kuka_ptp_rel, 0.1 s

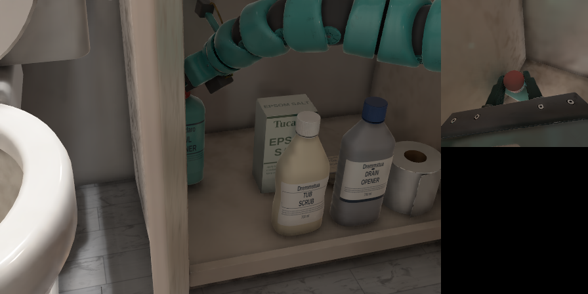R joints -24 4 26 19 31 -16 29, 751 -290 329, 73 -12 -67, -17 -99 0, 37. Torso joints 265. Camera 249 438 787, 41 -72 -56, -86 -50 1

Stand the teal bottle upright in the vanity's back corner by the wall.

PTP_REL {A1 0.14, A2 1.61, A3 -0.66, A4 -1.95, A5 2.31, A6 0.79, A7 -7.40}
GRIP(27.2)
